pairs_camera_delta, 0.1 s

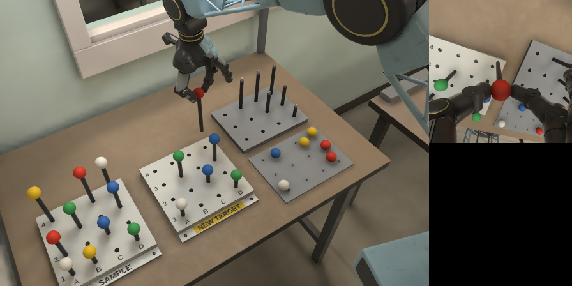R -44 -144 1075, 6 62 78, 66 -61 43, 24, tips 0 -25 175, 30 99 175, 0 23 177, -30 94 176. Base. Camera 1762, -2 -65 -76

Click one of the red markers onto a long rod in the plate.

position x=-24 y=+29 z=-23 rotation rx=+0.1 ry=+4.9 rz=+5.7 grip=-15 thumb thumb_x=+0 thumb_y=+19 thumb_z=-7 index index_x=+0 index_y=+0 index_z=+0 middle middle_x=+0 middle_y=-29 middle_z=-12 ring ring_x=+0 ring_y=+0 ring_z=+0 | base forward=+0 left=+0 turn_left=+0.0
